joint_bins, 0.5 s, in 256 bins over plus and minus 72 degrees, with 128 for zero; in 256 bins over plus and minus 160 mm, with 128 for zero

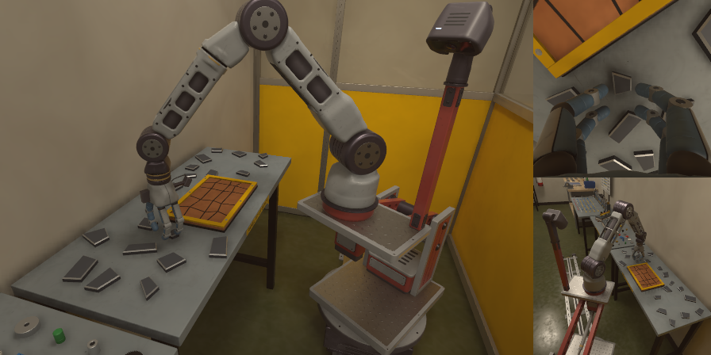R joints 28 37 105 1 38 -122, 788 -256 34, 1 0 -100, -7 100 0, 37, tips 18 -27 147, 18 26 146, -18 26 146, -18 -27 146. Torso joints 361. Base. Camera 1051 476 546, -59 -68 -43, -76 65 2

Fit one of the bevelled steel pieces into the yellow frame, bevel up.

127 130 129 126 125 131 75 128 128 128 128 128 128 128 128 128 128 128 128 128 128 128 128
